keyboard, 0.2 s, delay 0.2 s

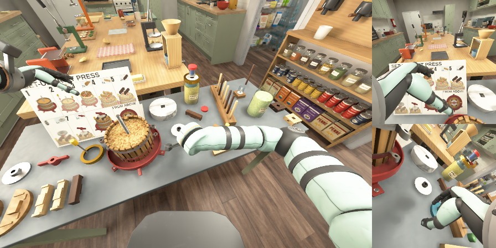R 10 467 283, 0 100 0, 1 0 100, 27, tips 13 12 105, 13 67 106, 5 37 62. L -353 221 336, 49 76 41, 65 0 -76, 81, tips 13 10 103, 18 -89 104, 3 -89 105. Base. Head 0 42. Camera 540, 0 77 63, 100 0 0

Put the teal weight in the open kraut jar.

R> d4 w5
